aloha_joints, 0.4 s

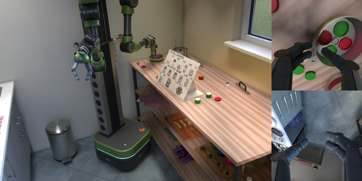R joints 46 9 133 -38 -89 -128, 351 -622 1179, 28 -42 -87, 36 88 -31, 36, tips 0 -27 145, 12 26 147, -12 26 147. L joints 89 -18 109 -20 -45 -153, 57 578 853, -4 14 -99, -30 94 15, 19, tips 0 19 145, 12 -18 146, -12 -17 146. Torso joints 724. Base. Camera 1450 -1506 1762, -56 69 -45, 80 59 -9
[1.547, -0.321, 1.901, -0.343, -0.793, -2.672, 0.15, 0.000, 0.019, 0.145, 0.012, -0.018, 0.146, -0.012, -0.017, 0.146, 0.811, 0.166, 2.321, -0.671, -1.554, -2.239, 0.29, 0.000, -0.027, 0.145, 0.012, 0.026, 0.147, -0.012, 0.026, 0.147, 0.724, 0.000, 0.000, 0.000]

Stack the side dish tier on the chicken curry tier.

[1.551, -0.312, 1.812, -0.362, -0.714, -2.647, 0.15, 0.000, 0.019, 0.145, 0.012, -0.018, 0.146, -0.012, -0.018, 0.146, 0.812, 0.166, 2.320, -0.670, -1.553, -2.239, 0.29, 0.000, -0.027, 0.146, 0.012, 0.026, 0.147, -0.012, 0.026, 0.147, 0.724, 0.000, 0.000, 0.000]
